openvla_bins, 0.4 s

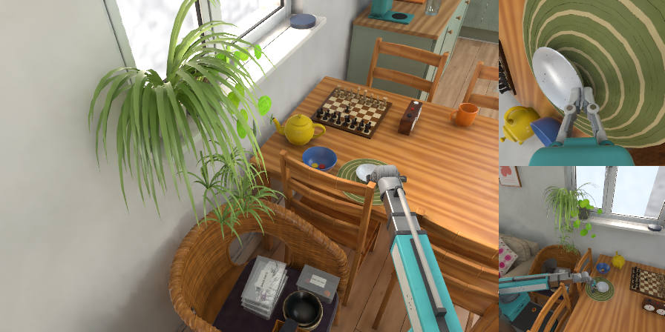R 510 67 1556, 7 19 98, 1 98 -19, 2. Camera 1194, -7 -71 -70

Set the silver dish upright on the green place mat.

128 128 128 128 128 128 55
